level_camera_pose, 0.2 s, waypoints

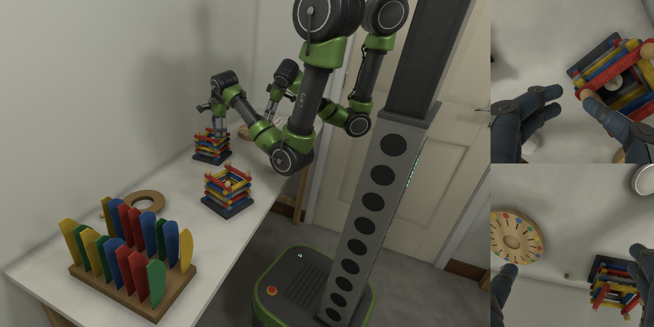R 120 409 1144, -24 95 19, -19 14 -97, 125, tips 0 -72 145, 12 71 146, -12 70 146. L -87 454 1018, -1 100 3, -37 -4 93, 22, tips 0 21 145, 12 -19 147, -12 -19 146. Base. Camera 1381, 3 50 87, 100 -5 0
R530602536476595519481514403125t500500500i500500500m500500500 L478613504499600503463496593022t500500500i500500500m500500500 B500500500

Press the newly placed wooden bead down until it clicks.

L478612505500600500464500593023t500500503
